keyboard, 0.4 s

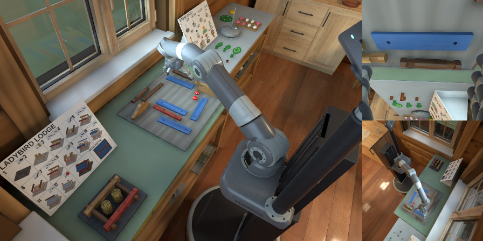R 30 923 1222, 28 87 41, -84 1 55, 152, tips 0 -93 176, 30 91 178, 0 90 178, -30 90 178. Base. Camera 1025, 3 75 66, 100 -4 0

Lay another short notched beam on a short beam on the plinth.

> d22 f19 w57 i1 l1
